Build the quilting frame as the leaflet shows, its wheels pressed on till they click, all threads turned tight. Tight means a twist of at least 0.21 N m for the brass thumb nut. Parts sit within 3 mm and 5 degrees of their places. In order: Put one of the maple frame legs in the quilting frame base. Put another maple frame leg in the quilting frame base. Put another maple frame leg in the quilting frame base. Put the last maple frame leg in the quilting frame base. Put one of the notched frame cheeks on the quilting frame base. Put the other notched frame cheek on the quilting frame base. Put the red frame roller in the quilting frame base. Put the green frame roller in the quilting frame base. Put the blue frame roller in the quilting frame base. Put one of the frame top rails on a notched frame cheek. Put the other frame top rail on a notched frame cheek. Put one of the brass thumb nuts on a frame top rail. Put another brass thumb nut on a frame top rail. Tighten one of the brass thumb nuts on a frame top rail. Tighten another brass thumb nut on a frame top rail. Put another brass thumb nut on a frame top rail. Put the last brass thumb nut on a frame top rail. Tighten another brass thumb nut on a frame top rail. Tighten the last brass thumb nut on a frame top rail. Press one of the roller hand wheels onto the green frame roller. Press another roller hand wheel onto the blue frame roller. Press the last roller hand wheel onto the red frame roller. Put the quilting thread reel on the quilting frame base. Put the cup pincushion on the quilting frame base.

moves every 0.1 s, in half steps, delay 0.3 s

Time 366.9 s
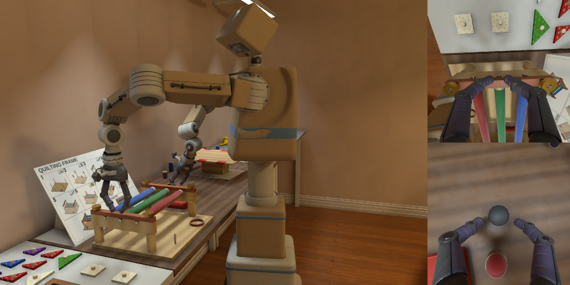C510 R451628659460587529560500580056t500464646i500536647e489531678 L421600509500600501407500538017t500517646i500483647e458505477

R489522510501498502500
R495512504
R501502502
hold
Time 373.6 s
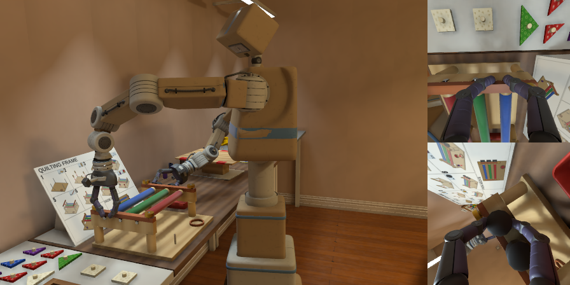C510 R439611596429530436554582479035t500475645i500526645e510560682 L410607515499600499407500536013t500516646i500486647e454511492

R500496491 L503498501t500501500i500495500
R504496503t500534483i500452473 L498498492
R504496503t500512496i500481495 L500498491i500495500
Rt500499500i500500501 Lt500501500i500498500
Rt500497500i500502500 L504496498i500501500
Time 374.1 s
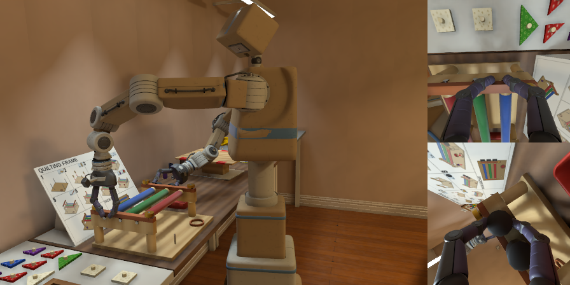C510 R439611596430530435554582479034t500475645i500527645e510560682 L410607514500600500407500537015t500516646i500484647e454512492

Rt500495500i500504500
Rt500491500i500507500
Rt500491501i500508501
Rt500494501i500505501
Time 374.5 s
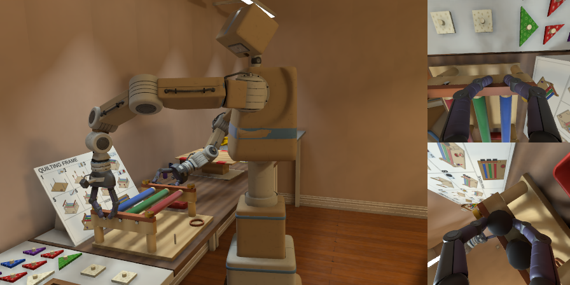C510 R439611596430529435554582479041t500472645i500530646e511560683 L410607513500600500407500537019t500517646i500482647e454512491

R504498503t500498501i500501500 L504494500
R509498514e497490508 L504486498
R513498527e504488518 L504474498
R517498534 L503468501
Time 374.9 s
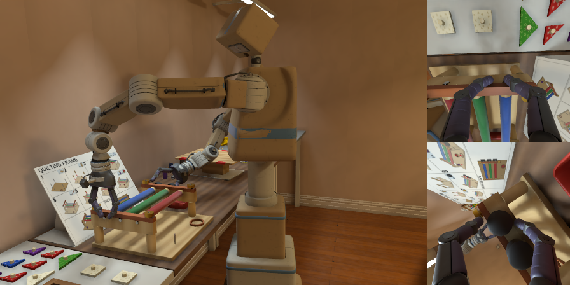C510 R439611596430529435554582478056t500464646i500537647e511560683 L410607513500600500407500537018t500517646i500483647e454512491

R517496534 L503468501
R510496522 L504478500
hold
hold
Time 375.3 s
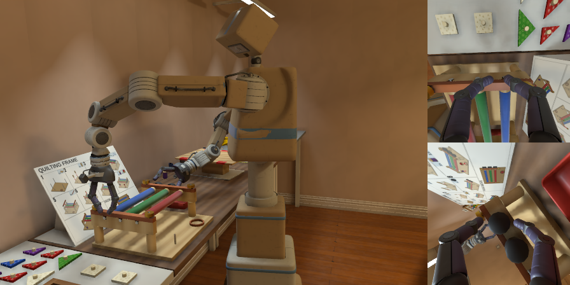C510 R441611601430529435554582478055t500464646i500536646e512558686 L409602513500600500407500537018t500517646i500483647e454509490

R502498499
R503494501 L504496500
R503478501 L504486500
R503454501 L503472501
